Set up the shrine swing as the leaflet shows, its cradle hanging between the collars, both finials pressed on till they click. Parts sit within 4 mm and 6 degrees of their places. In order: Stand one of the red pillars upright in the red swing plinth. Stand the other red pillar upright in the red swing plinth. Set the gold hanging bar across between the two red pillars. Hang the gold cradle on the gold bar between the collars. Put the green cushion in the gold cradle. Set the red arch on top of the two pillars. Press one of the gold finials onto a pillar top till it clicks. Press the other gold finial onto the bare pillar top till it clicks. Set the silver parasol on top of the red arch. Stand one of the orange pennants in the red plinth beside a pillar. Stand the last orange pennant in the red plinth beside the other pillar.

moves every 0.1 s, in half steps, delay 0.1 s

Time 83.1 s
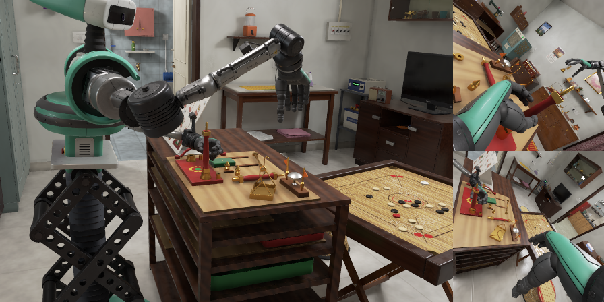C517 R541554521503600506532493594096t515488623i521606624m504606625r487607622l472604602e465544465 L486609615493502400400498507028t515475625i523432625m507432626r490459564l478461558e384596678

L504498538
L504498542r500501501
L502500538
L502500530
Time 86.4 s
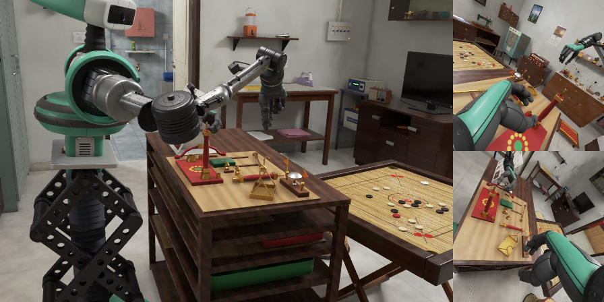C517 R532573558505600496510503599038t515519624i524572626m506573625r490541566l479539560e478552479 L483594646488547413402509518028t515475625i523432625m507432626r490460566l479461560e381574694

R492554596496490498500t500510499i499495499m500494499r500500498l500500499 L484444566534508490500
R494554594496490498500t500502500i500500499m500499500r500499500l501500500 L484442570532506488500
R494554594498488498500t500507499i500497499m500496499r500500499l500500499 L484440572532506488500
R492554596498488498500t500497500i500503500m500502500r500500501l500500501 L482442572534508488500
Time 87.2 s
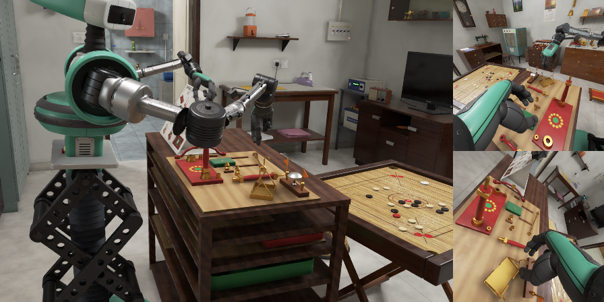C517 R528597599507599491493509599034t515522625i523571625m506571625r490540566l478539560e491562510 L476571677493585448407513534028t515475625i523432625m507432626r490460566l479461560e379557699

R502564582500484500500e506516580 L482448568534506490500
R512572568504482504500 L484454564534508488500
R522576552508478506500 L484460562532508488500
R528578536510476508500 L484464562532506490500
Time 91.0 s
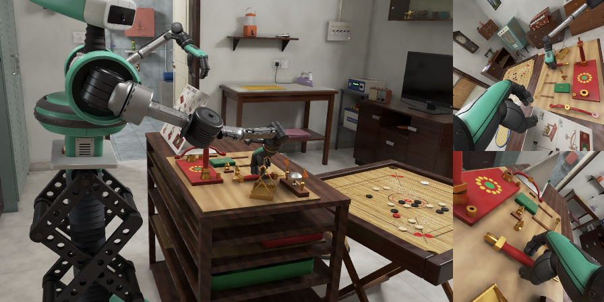C517 R533636621500600500466500594027t515527624i523569625m506568625r490540566l478539560e485572544 L469553709507600497413508548028t515475625i523432625m507432626r490460566l479461560e380550700

Rt500503500i500497500m500496500
Rt500503500i500496500m500495500
Rt500504500i500494500m500494500
Rm500495500
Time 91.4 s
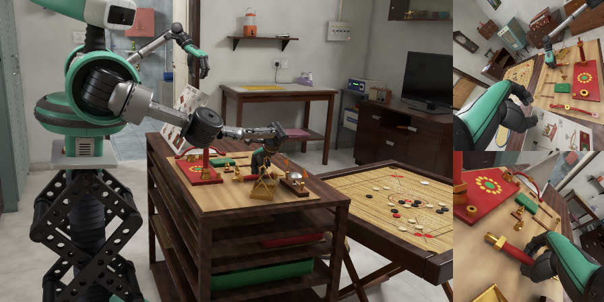C517 R533636621500600500466500594018t515531624i523565625m506563625r490540566l478539560e485572544 L469553709507600497413508548028t515475625i523432625m507432626r490460566l479461560e380550700

Rt500499500i500495500m500499500
Rt500501499i500499499m500498499
Rt501509498i500497499m500496498r500500499l501500499
Rt501516495i499495498m499493497r500500497l501500497
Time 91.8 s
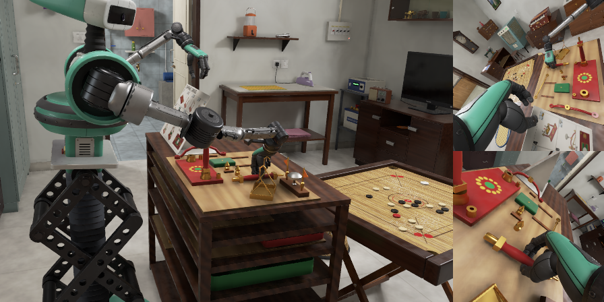C517 R533636621500600500466500594016t515530624i524562625m507561625r490540566l479539560e485572544 L469553709507600497413508548028t515475625i523432625m507432626r490460566l479461560e380550700

Rt502519495i499493498m499492497
Rt501517495i499492498r500500497l501500497
Rt501516495m500491496r500500497l501500497
Rt501515495i499491497
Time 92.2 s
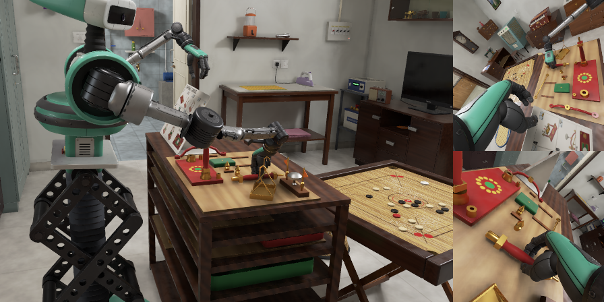C517 R533636621500600500466500594014t515533624i524562626m506561625r490540562l479539556e485572544 L469553709507600497413508548028t515475625i523432625m507432626r490460566l479461560e380550700

Rr500500497l500500498
Rr500500497l500500498
R500496500
R500492500m499492497r500501497l500501498
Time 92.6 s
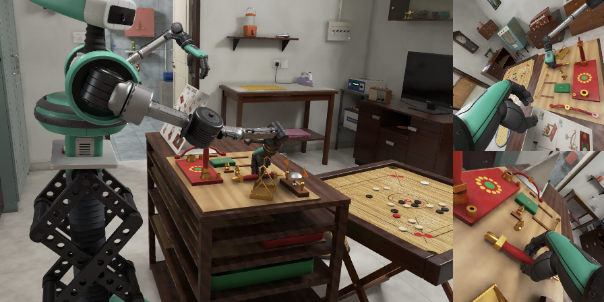C517 R533636621500600500466500594014t515533624i524562625m507561625r490540559l479539554e485572544 L469553709507600497413508548028t515475625i523432625m507432626r490460566l479461560e380550700

R500486500
R500480500
R500476500r500501499l500501499
R500474498
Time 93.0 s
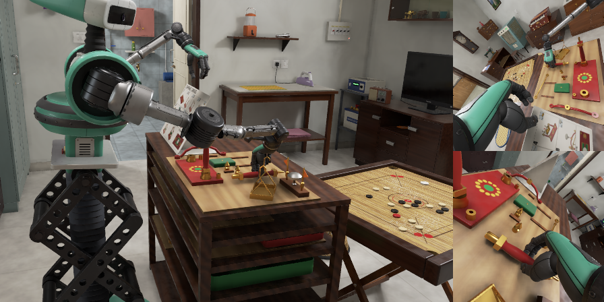C517 R533632622500600500466500594014t515533624i524562625m506561625r490541557l479541552e486571543 L469553709507600497413508548028t515475625i523432625m507432626r490460566l479461560e380550700

R500476498
R500482500r499501499l500501499
R498490502
hold
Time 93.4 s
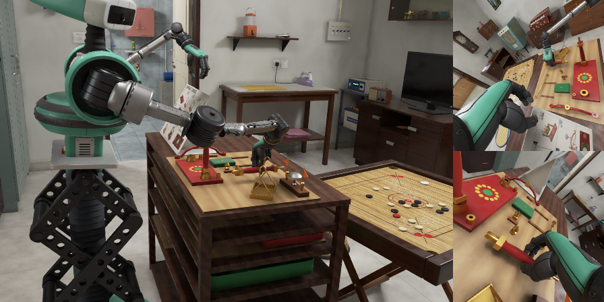C517 R533629622500600500466500594014t515533624i524562625m506561625r490542556l478542551e487570541 L469553708507600497413508548028t515475625i523432625m507432626r490460566l479461560e380550700

R500498500
hold
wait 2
R494492502500500496500
R484482506502500490500e508500464
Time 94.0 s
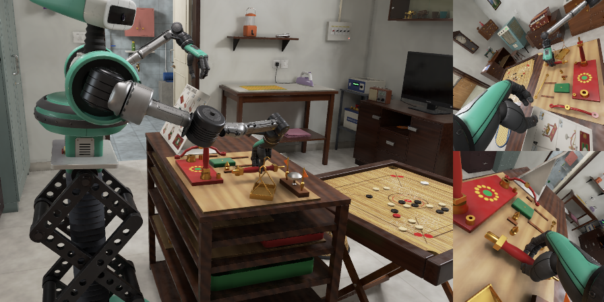C517 R533628622501600500466500594014t515533624i524562625m506561625r490542556l478542551e487571540 L469553709507600497413508548028t515475625i523432625m507432626r490460566l479461560e380550700

R470466514506500482500
R456452520510500476500
R444442524512498472500
R438436528512498468500
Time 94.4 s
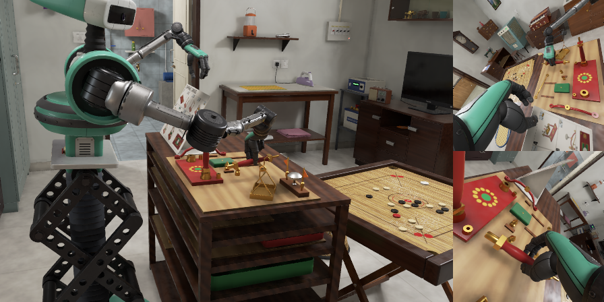C517 R525619626518598506466501594014t515533624i524562625m506561625r490542556l478542551e489571528 L469553708507600497413508548028t515475625i523432625m507432626r490460566l479461560e380550700

R434438532514498466500
R432444534514498466500
R430454534512500466500
R428462534512500466500
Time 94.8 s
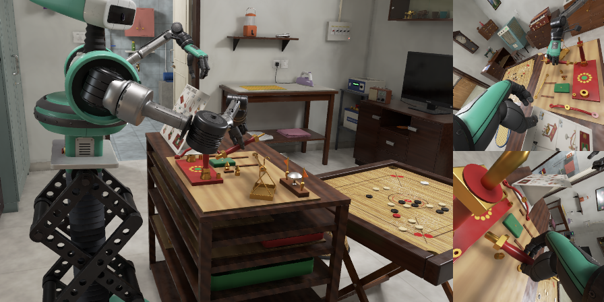C517 R512607633542589515466501594014t515533624i524562625m506561625r490542556l478542551e489570522 L469553709507600497413508548028t515475625i523432625m507432626r490460566l479461560e380550700

R426466536514498466500
R424468538514498466500
R424470538514500464500
R426472538512500464500
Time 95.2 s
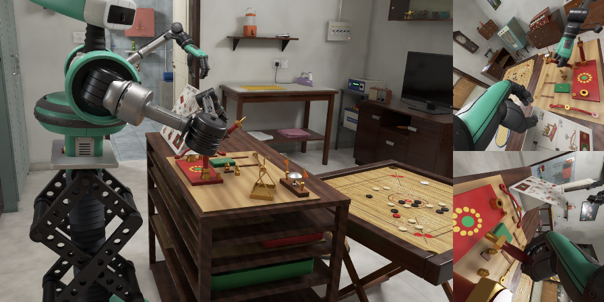C517 R497599642564574524465500594014t515533624i524562625m506561625r490542556l478542551e488573525 L469553708507600497413508548028t515475625i523432625m507432626r490460566l479461560e380550700

R428474536512498464500
R432480534514498464500
R438492532514500464500e484522544
R444502530514500464500
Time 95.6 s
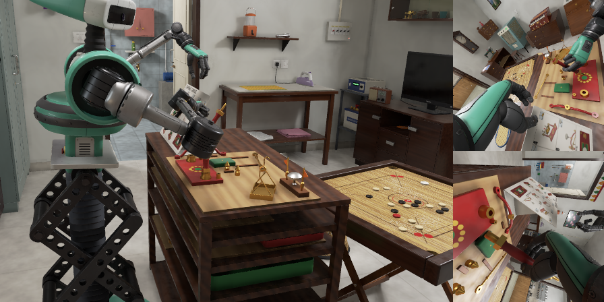C517 R483594649580552530465500594014t515533624i524562625m506561625r490542556l478542551e485578535 L469553709507600497413508548028t515475625i523432625m507432626r490460566l479461560e380550700

R450512528514500464500
R456520526512500464500
R456524524512498464500
R458524524514498464500
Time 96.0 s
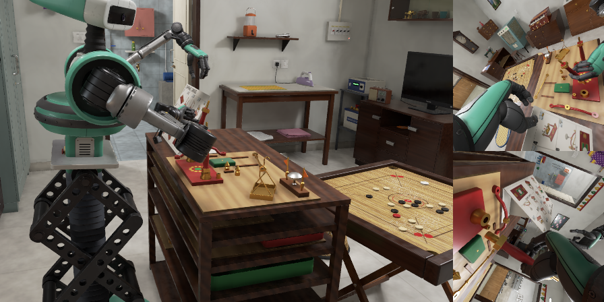C517 R473597655590526534465500594014t515533624i524562625m506561625r490542556l478542551e479584542 L469553709507600497413508548028t515475625i523432625m507432626r490460566l479461560e380550700

R462522522514500466500
R466520518510500470500
R476514514506498480500
R484508508504498488500
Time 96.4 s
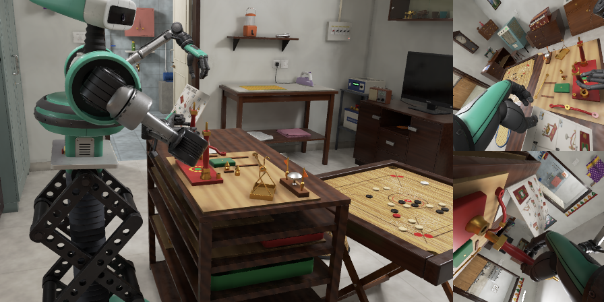C517 R466601659593504536464501593014t515533624i524562625m506561625r490542556l478542551e474589548 L469553709507600497413508548028t515475625i523432625m507432626r490460566l479461560e380550700

hold
R498500500502500498500
hold
R500500500
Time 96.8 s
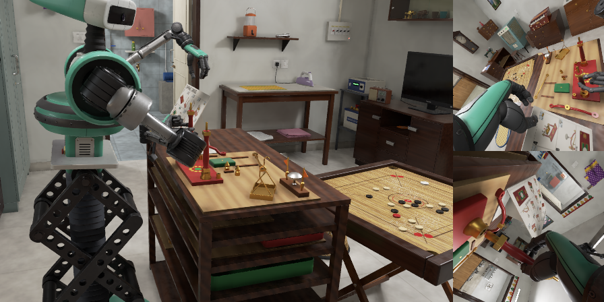C517 R465601660593501536464500593014t515533624i524562625m506561625r490542556l478542551e473589549 L469553709507600497413508548028t515475625i523432625m507432626r490460566l479461560e380550700

hold
hold
hold
hold
R502498498
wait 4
R500500500
R502500500t500516495m500492497r500501500e504492502
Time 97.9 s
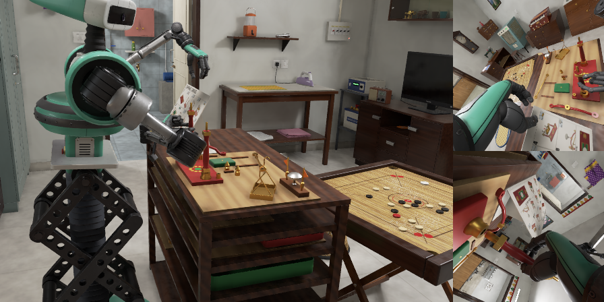C517 R465601660593501536464500593014t515533624i524562625m506561625r490542556l478542551e473589548 L469553709507600497413508548028t515475625i523432625m507432626r490460566l479461560e380550700

R502502500500498500500
hold
R502502498500498500500
R502504498
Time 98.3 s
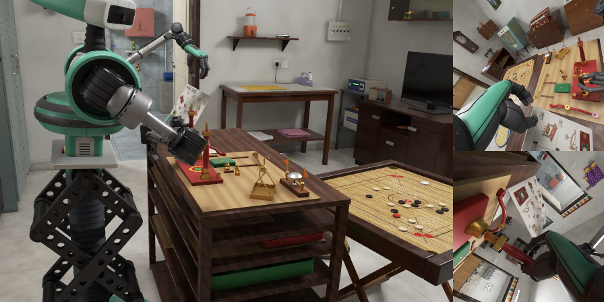C517 R465601660593501537463500593014t515533624i524562625m507561625r490543556l478542551e474588548 L469553709507600497413508548028t515475625i523432625m507432626r490460566l479461560e380550700

R502506500500498500500
R500510500
R500512500
R500516500
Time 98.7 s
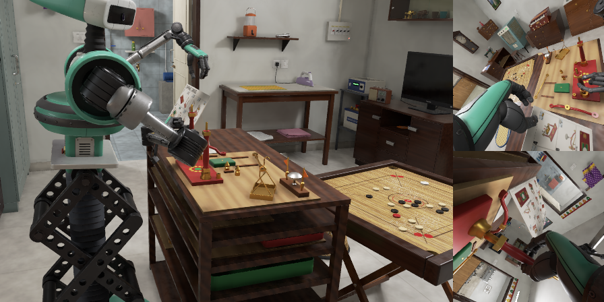C517 R466603660592501538462500592014t514533624i524562625m506561625r490543556l478542551e474588548 L469553709507600497413508548028t515475625i523432625m507432626r490460566l479461560e380550700

R500522500
R502526498t504516495
R500526498t506516495i498491497m500491496
R500514500t502506498i499496499m500497499
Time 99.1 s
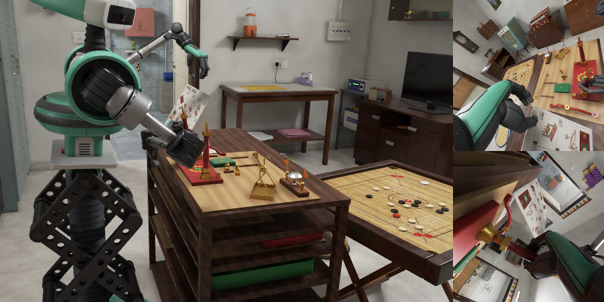C517 R466608660593501538462500593000t515543621i523556623m506554622r490543556l478542551e473590547 L469553709507600497413508548028t515475625i523432625m507432626r490460566l479461560e380550700

R498508500
Rt501506498
Rt501507497i500495499m500498499
Rt501508497
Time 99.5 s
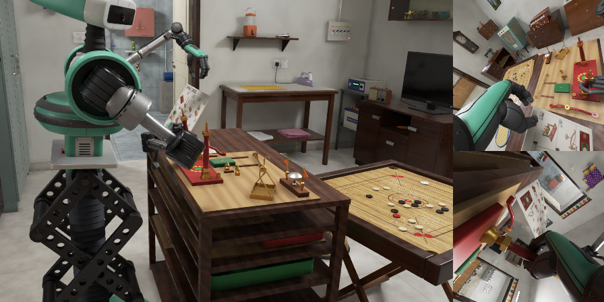C517 R466608660593501538462500593000t514543621i523556624m506553622r490543556l478542551e472590547 L469553708507600497413508548028t515475625i523432625m507432626r490460566l479461560e380550700

Rm500497499
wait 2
R500498500i499494498
R500494500
R500486500
R498480498t500504499i500497499m499500500
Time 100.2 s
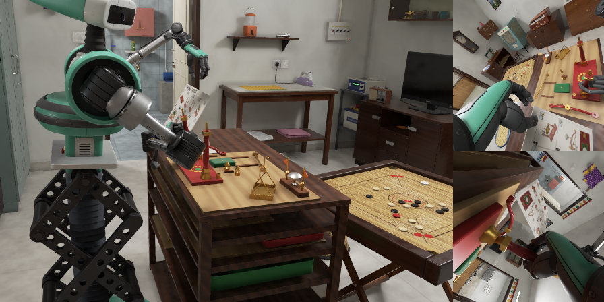C517 R466607660592501538462500592000t515543622i523556624m506552622r490543556l478542551e473590547 L469553709507600497413508548028t515475625i523432625m507432626r490460566l479461560e380550700

R498474498
R500472498
R500474500m500499500
R500478500t502503499e510488504
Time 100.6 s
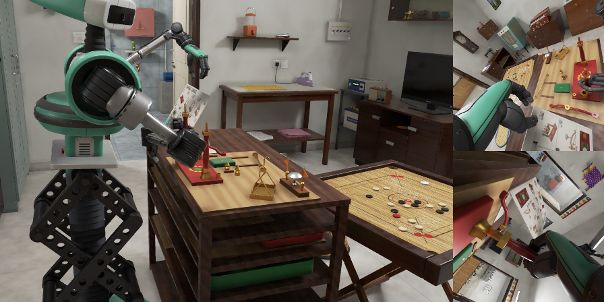C517 R466602660592501538462500592000t515544621i523554623m506553623r490543556l478542551e474589547 L469553708507600497413508548028t515475625i523432625m507432626r490460566l479461560e380550700

R500482500t502503499
R500490500t501504499i499498500
Rt500494503i500503502m501502502r500497510l501497509
R500498500t500497503i501500502m501499502
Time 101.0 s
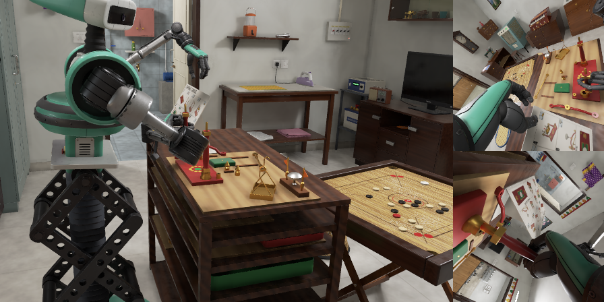C517 R466600660593501538462500593000t515543622i523555624m506553624r490542558l478541552e475587548 L469553709507600497413508548028t515475625i523432625m507432626r490460566l479461560e380550700

Rt500498502i501498501
Rt500503500i500495500m500496500
Ri499498499m499499499
Rt501509497i499496498m499497498r500501498l500500498
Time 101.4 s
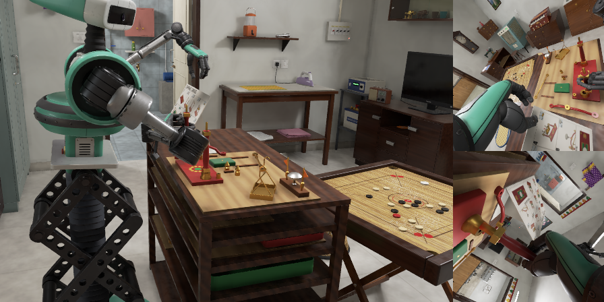C517 R466600660593501538462500593000t515540624i524554626m506551625r490540566l479539560e475587548 L469553709507600497413508548028t515475625i523432625m507432626r490460566l479461560e380550700

Rt502516494i498494497m499494497r500500497
Rt502516493i498493497m500493496l501500497
Rm500494497r500500497l501501497 L500500498t500502499i500498500m500498499
Rr500500497 L498502492500504500500t500507499i500493500m500493499
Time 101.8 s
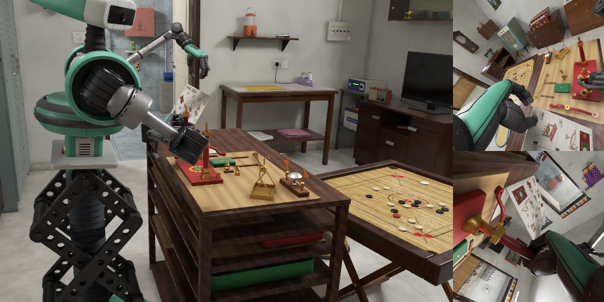C517 R466600660593501538462500593000t516544623i523553625m507550624r490540563l479539557e475587548 L469553708507600497413508548029t515475625i523431625m507431626r490460566l479461560e380550700

Rt501513495l501501498 L498502482500508500500t500507500m500493500
Rr500500497l500500498 L496506464500516500500
Rl500500498 L494510450500524500500
Rr500501497l500500498 L492514438500530500500
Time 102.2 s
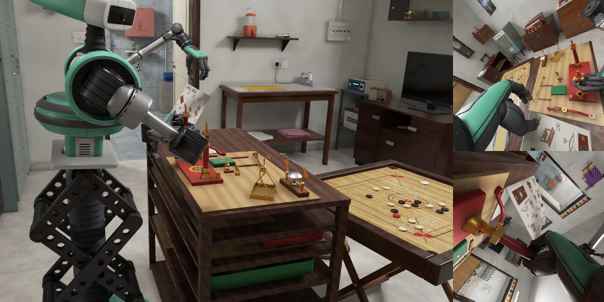C517 R466600660593501538462500593000t516544623i523553625m507550624r490540559l479540554e475587548 L468554701507600497419508558042t515482624i523425625m507425626r490460566l479461560e379551700

Rl500501498 L490518430500534502500e496500500
Rt500513495r500501498 L490524424500536502500e500502500
Rr500501498 L490526424500536500500
Rl500501499 L492528424500536500500
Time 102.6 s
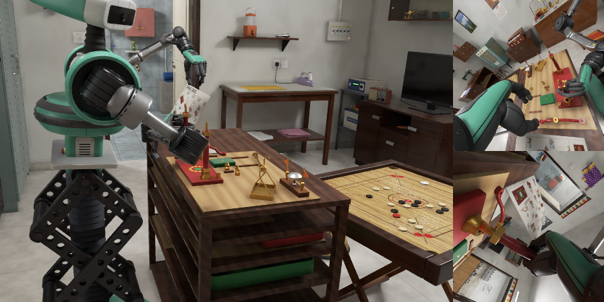C517 R466600660593501538462500593000t515544623i523553625m507550624r490541557l478541552e475587548 L466559685505600496437506577042t515482624i523425625m507425626r490460566l479461560e379552700

Rr500501499 L492530426500536502500
Rr500502499 L490532426500536502500
L490534428500536502500
L492532432500532500500
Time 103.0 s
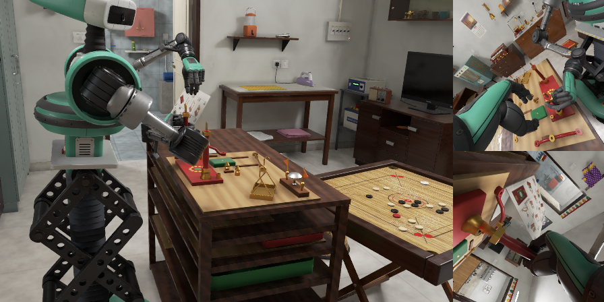C517 R466600660593501538462500593000t515544623i523553625m506550624r490543556l478542551e475587548 L464566670503600496460505591042t515482624i523425625m507425626r490460566l479461560e382556699

L494530442500528500500
L496522460500520502500
Rt500513495 L496514476500512502500
L498506488
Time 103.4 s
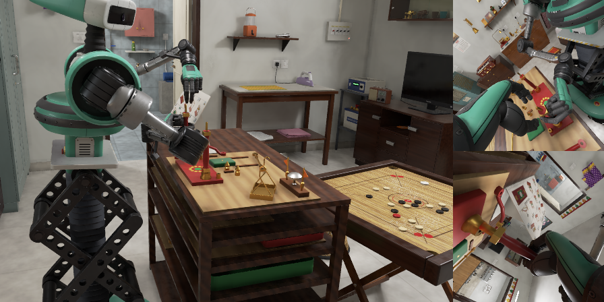C517 R466600660593501538462500593000t515544623i523553625m506550624r490543556l478542551e475587548 L463571660501600496474504597042t515482624i523425625m507425626r490460566l479461560e386560698

hold
hold
Rt499513495i499494498
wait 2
L500504500t500499500i500501500m500501500
Ri499493497 L498510500498500498500
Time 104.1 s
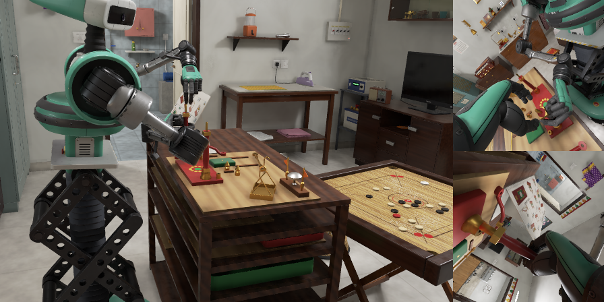C517 R466600660593501538462500593000t515544623i523553625m506550624r490543556l478542551e475587548 L463572660501600496475504597042t515482624i523425625m507425626r490460566l479461560e386560698

L496518498
L496526498498500498500
Ri499494498 L496532498
L496534498498498498500
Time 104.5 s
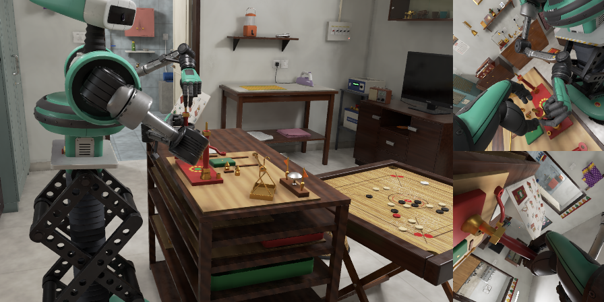C517 R466600660593501538462500593000t515544623i524552624m506550624r490543556l478542551e475587548 L462576660503600494475506597041t515481624i523426625m507426625r490460566l479461560e382560698

L498532496
Rm499494497 L498528498
L498522500
L500516498
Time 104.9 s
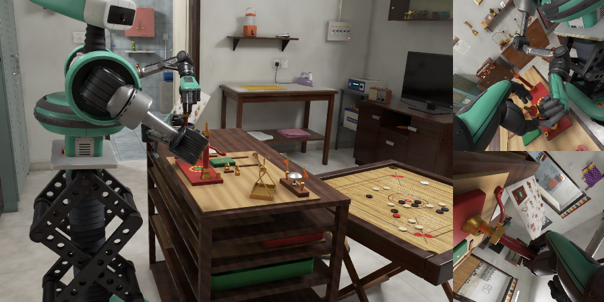C517 R466599660593501538462500593000t515544623i524553625m506550624r490543556l478542551e475587548 L461583659503600494474507596041t515481624i523426625m507426625r490460566l479461560e379561698

L502512498
hold
L500502500
Lt500497500i500502500m500503500
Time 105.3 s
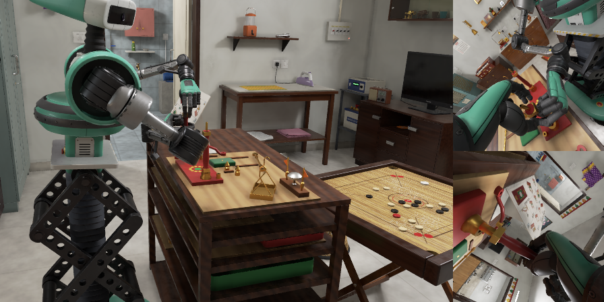C517 R466600660593501538462500593000t515544623i524553625m506550624r490543556l478542551e475587548 L462585659503600494474507596041t515481624i523426625m507426625r490460566l479461560e379561698

Lt500495500i500504500m500505500
Lt500495500i500504500m500505500
Lt500495500i500504500m500506500
Lt500496500i500504500m500506500
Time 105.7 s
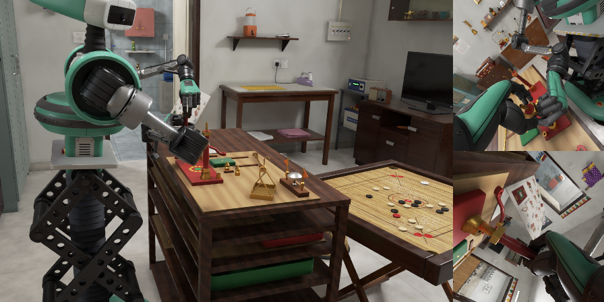C517 R466600660593501538462500593000t515544623i524553625m506550624r490543556l478542551e475587548 L462585659503600494474507596032t515477625i523429625m507430626r490460566l479461560e378561698

Lt500496500i500504500m500506500
Lt500495500i500504500m500506500
Lt499500500i500504500m500506500
Li500504500m500501499
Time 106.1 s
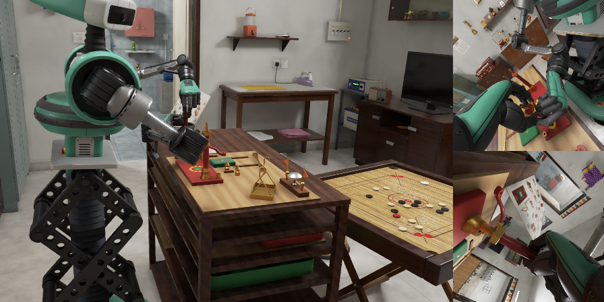C517 R466600660593501538462500593000t515544623i524553625m506550624r490543556l478542551e475587548 L462585659503600494474507596023t516473625i523434625m507437626r490460566l479461560e379561698

Li500504500
Li500505500
Lt500494499i500501500m500504499
Lt501486496i499504498m499507498r500499498l500499498
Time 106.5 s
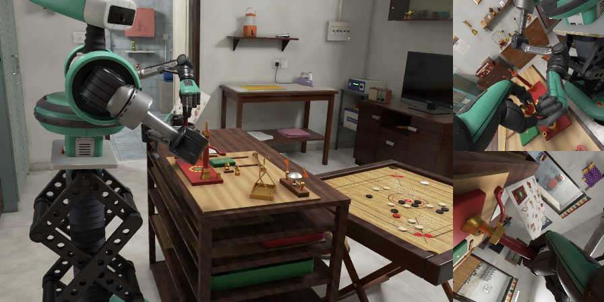C517 R466600660593501538462500593000t515544623i524553625m506550624r490543556l478542551e475587548 L462585659503600494474507596023t515475625i524437626m507437625r490460566l479461560e379561698

Lt502478494i499507497m499510497r500500497l500500497
Lt502478493i499509496m499510496l501500497
Li499510497r500500497l501500497
Lr500500497
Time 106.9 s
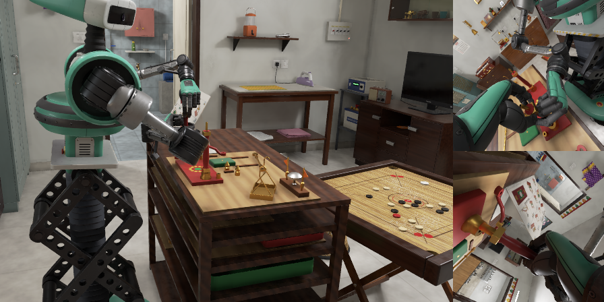C517 R466600660593501538462500593000t515544623i524553625m506550624r490543556l478542551e475587548 L462585659503600494474507596020t515472624i524437625m506438625r490460563l479461557e378561698

Lt501480494l500500498
Lm500511496r500500497l500500498
Rt500509496i498495498m500496498
Rt500503499i499498499m500499499 Lr500499497l500499498
Rt500499500i500501500m500501500
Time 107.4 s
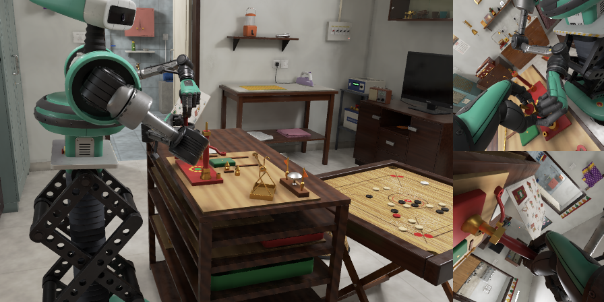C517 R466600660593501538462500593000t515543623i524553625m506551624r490543556l478542551e475587548 L462585659503600494474507596020t515472624i524437625m507438625r490459558l479460553e378561698

Rt500499500m500501500
Rt500498500i501502500m500502500 Lr500499498l500499499
Rt500498500i500503500m500502500
Rt499494500i500506500m500507500r500499501l500499501
Rt499488501i500511501m500512501r500499502l500500503 Lm499511495r499498499l500499499
Rt499482501i500515501m500517501r500498506l500499504
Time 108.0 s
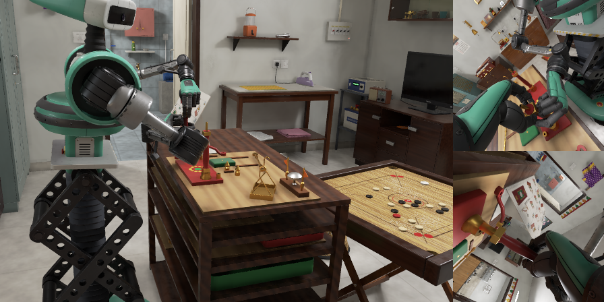C517 R466600660593501538462500593003t515539624i524558625m506556624r490543556l478541552e475587548 L462585659503600494474507596020t515472624i524437625m507438625r490458556l478459552e378561698

Rt500480501i500518501m500519501r500499504l501497504
Rt500484500i499513500m500515500r500498506l501498505
Rr500499505
Rr500499505
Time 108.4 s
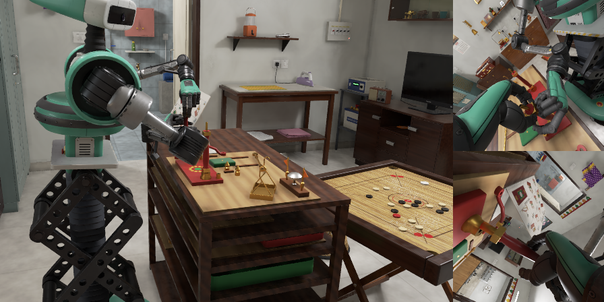C517 R466600660592501538462500592044t515518625i524577626m506577625r490541562l479539557e475587548 L462585659503600494474507596020t515473624i524438625m507438625r490457556l478458551e379561698

Rl500500502
Rr499500503
hold
hold
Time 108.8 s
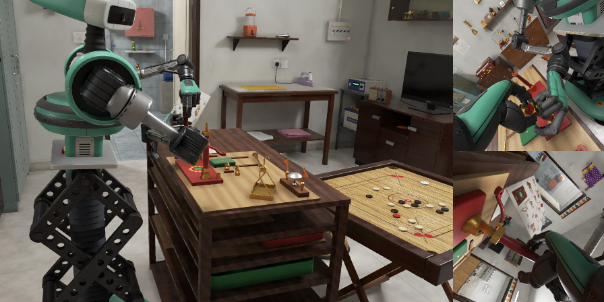C517 R466600660592501538462500592048t515515624i524578626m506579625r490540566l478539560e475587548 L462585659503600494474507596020t514473624i524438625m507438625r490457556l478458551e379561698

R496500498
R488500494 Lt503480494
R476498490
R466498486r500500499
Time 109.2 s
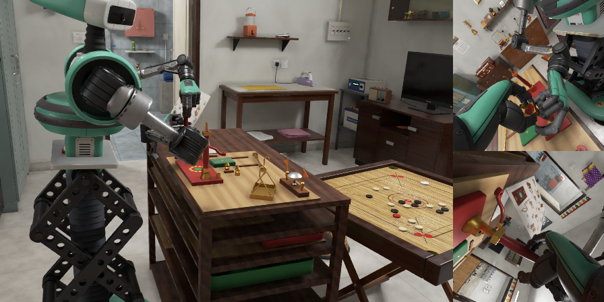C517 R464600659593501538462500593048t515515624i524578626m506579625r490540567l478539560e474588548 L462585659503600494474507596020t515473624i524438625m507438625r490457556l478458551e379561698

R456500482 L500498500
R452500480 L500496500
R454498482 L500494500
R460498484e490506508 L502492500
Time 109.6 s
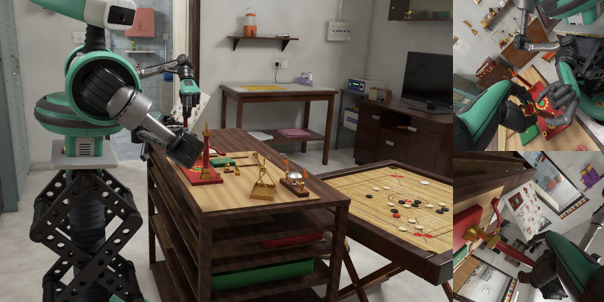C517 R455600655592501538462500592048t515515624i524578626m506579625r490540566l478539560e471591548 L462585659503600494474507596020t516473624i524438625m507438625r490457556l478458551e379561698

R472500488 L508492500502498500500
R482500492 L512492500504496502500
L514494500504496502500
L518496500504496502500
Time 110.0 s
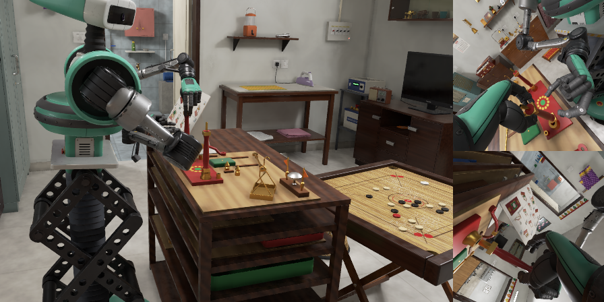C517 R449599653592501538462500592048t515515624i524578626m506579625r490540566l478539560e470592549 L463583659503600495472505596020t516473624i524438625m507438625r490457556l478458551e382562698

L516498500506496502500
L514498500506498502500
L510500500504498502500
L506500500
